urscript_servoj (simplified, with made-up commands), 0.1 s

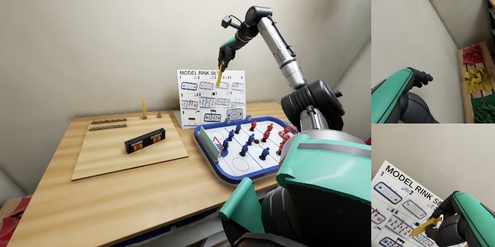R joints 112 82 -66 65 70 -85 5, 469 -673 304, 4 -2 -100, 88 -47 5, 0, tips 15 37 124, 16 59 125, 7 45 63, -11 43 55, -22 42 51. L joints -35 61 86 126 89 -97 7, 314 463 233, 0 0 -100, -100 0 0, 96, tips 15 12 123, 21 -106 124, 4 -106 125, -13 -107 122, -28 -104 102. Torso joints 230. Base. Head -46 29. Camera 127 -65 439, 54 -63 -56, -71 -70 10
right: servoj([1.9489, 1.4230, -1.1481, 1.1274, 1.2188, -1.4805, 0.0943])
right: rq_move(255)
right: set_thumb([0.015, 0.037, 0.124])
right: set_index([0.016, 0.059, 0.125])
right: set_middle([0.007, 0.045, 0.063])
right: set_ring([-0.011, 0.043, 0.055])
right: set_little([-0.022, 0.042, 0.051])
left: servoj([-0.6069, 1.0603, 1.5056, 2.2076, 1.5561, -1.6936, 0.1286])
left: rq_move(0)
left: set_thumb([0.015, 0.012, 0.123])
left: set_index([0.021, -0.106, 0.124])
left: set_middle([0.004, -0.106, 0.125])
left: set_ring([-0.013, -0.107, 0.122])
left: set_little([-0.028, -0.104, 0.102])
set_torso([0.230])
set_base([0.000, 0.000, 0.0000])
set_head([-0.7991, 0.5008])

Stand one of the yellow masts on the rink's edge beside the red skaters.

right: servoj([1.9495, 1.4933, -1.1178, 1.0718, 1.2416, -1.4811, -0.0331])
right: set_thumb([0.017, 0.049, 0.119])
right: set_index([0.018, 0.047, 0.121])
right: set_middle([0.007, 0.045, 0.064])
right: set_ring([-0.011, 0.044, 0.055])
set_base([0.000, 0.000, 0.0001])
set_head([-0.7961, 0.5000])
